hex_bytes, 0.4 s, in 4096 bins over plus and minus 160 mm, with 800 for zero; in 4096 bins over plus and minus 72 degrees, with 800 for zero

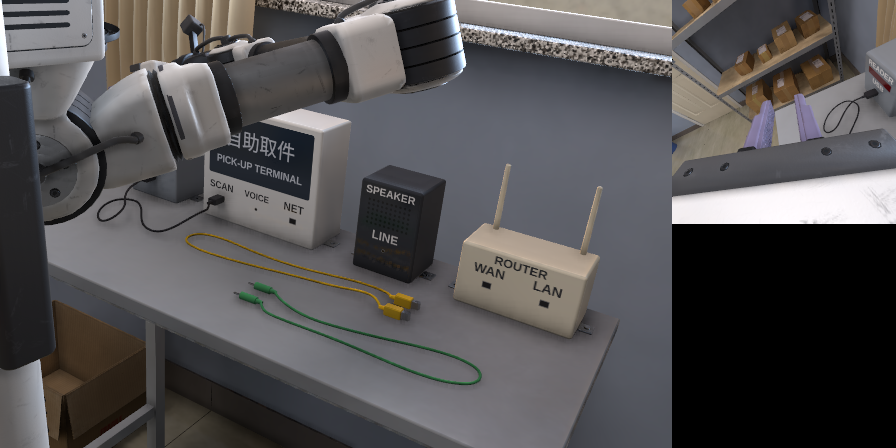R -306 274 1090, -82 34 46, 55 24 80, 27. Camera 531, 4 39 92, 100 -10 0

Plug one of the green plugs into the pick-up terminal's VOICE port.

867C1355261695CBBEC1B
